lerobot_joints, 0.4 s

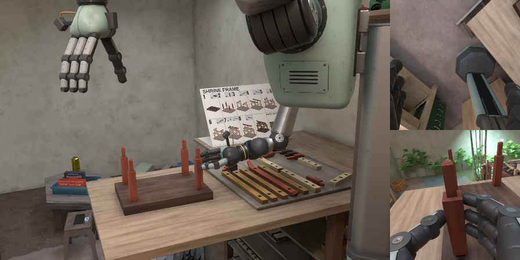R joints 35 62 -111 98 50 17 147, 446 -201 124, 70 70 -15, 70 -71 -4, 19, tips 0 -19 145, 23 17 147, 0 18 146, -23 19 147. L joints -15 138 28 121 -66 41 -121, 429 315 485, 0 0 -100, 0 -100 0, 126, tips 0 76 145, 23 -74 147, 0 -74 147, -23 -74 147. Torso joints 928. Base. Camera -80 901 559, 43 -87 -24, -90 -44 -3
{"right_j1.pos": 34.5, "right_j2.pos": 62.1, "right_j3.pos": -110.6, "right_j4.pos": 97.6, "right_j5.pos": 50.4, "right_j6.pos": 17.0, "right_j7.pos": 147.2, "right_grip.pos": 15, "right_thumb_x.pos": 0.0, "right_thumb_y.pos": -18.6, "right_thumb_z.pos": 144.6, "right_index_x.pos": 23.0, "right_index_y.pos": 16.9, "right_index_z.pos": 146.7, "right_middle_x.pos": 0.0, "right_middle_y.pos": 18.0, "right_middle_z.pos": 146.1, "right_ring_x.pos": -23.0, "right_ring_y.pos": 18.8, "right_ring_z.pos": 146.5, "left_j1.pos": -15.2, "left_j2.pos": 137.7, "left_j3.pos": 28.2, "left_j4.pos": 121.2, "left_j5.pos": -66.3, "left_j6.pos": 40.6, "left_j7.pos": -121.3, "left_grip.pos": 100, "left_thumb_x.pos": 0.0, "left_thumb_y.pos": 75.8, "left_thumb_z.pos": 144.9, "left_index_x.pos": 23.0, "left_index_y.pos": -74.1, "left_index_z.pos": 146.5, "left_middle_x.pos": 0.0, "left_middle_y.pos": -74.1, "left_middle_z.pos": 146.5, "left_ring_x.pos": -23.0, "left_ring_y.pos": -74.1, "left_ring_z.pos": 146.5, "t1.pos": 928.0, "forward.pos": 0.0, "left.pos": 0.0, "turn_left.pos": 0.0}

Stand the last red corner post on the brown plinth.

{"right_j1.pos": 33.3, "right_j2.pos": 60.7, "right_j3.pos": -110.1, "right_j4.pos": 95.4, "right_j5.pos": 51.1, "right_j6.pos": 17.4, "right_j7.pos": 147.8, "right_grip.pos": 3, "right_thumb_x.pos": 0.0, "right_thumb_y.pos": -2.2, "right_thumb_z.pos": 137.9, "right_index_x.pos": 23.0, "right_index_y.pos": 8.1, "right_index_z.pos": 143.2, "right_middle_x.pos": 0.0, "right_middle_y.pos": 9.1, "right_middle_z.pos": 143.2, "right_ring_x.pos": -23.0, "right_ring_y.pos": 9.5, "right_ring_z.pos": 143.7, "left_j1.pos": -15.2, "left_j2.pos": 137.7, "left_j3.pos": 28.2, "left_j4.pos": 121.2, "left_j5.pos": -66.3, "left_j6.pos": 40.6, "left_j7.pos": -121.3, "left_grip.pos": 100, "left_thumb_x.pos": 0.0, "left_thumb_y.pos": 75.8, "left_thumb_z.pos": 144.9, "left_index_x.pos": 23.0, "left_index_y.pos": -74.1, "left_index_z.pos": 146.5, "left_middle_x.pos": 0.0, "left_middle_y.pos": -74.1, "left_middle_z.pos": 146.5, "left_ring_x.pos": -23.0, "left_ring_y.pos": -74.1, "left_ring_z.pos": 146.5, "t1.pos": 928.0, "forward.pos": 0.0, "left.pos": 0.0, "turn_left.pos": 0.0}
